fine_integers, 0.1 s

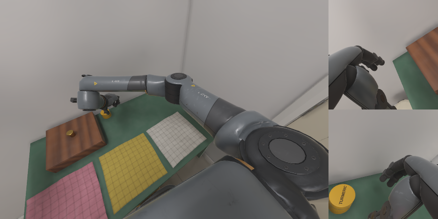R 647 54 903, 19 8 -98, 75 -66 9, 63, tips 17 6 123, 27 86 125, 6 86 125, -13 40 67. L 420 438 1059, 0 -1 -100, -96 -26 0, 96, tips 17 13 122, 29 -106 123, 6 -107 125, -18 -107 121. Base. Head -26 49. Camera 121 -34 1378, 59 -29 -75, -44 -90 0
64686,5442,90300,28341,12933,3237,6326,1711,639,12335,2712,8587,12469,560,8642,12458,-1311,4034,6681,41977,43780,105896,24921,-19041,34,9600,1685,1263,12196,2906,-10596,12350,560,-10688,12460,-1799,-10703,12098,0,0,0,-4508,8508

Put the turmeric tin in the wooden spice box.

66201,8533,90287,28350,12926,3494,6352,1723,647,12337,2735,8521,12469,560,8576,12459,-1313,4033,6691,41967,43767,105911,24916,-19042,43,9600,1683,1260,12197,2905,-10594,12350,560,-10685,12460,-1800,-10705,12098,0,-1,-1,-4499,8507
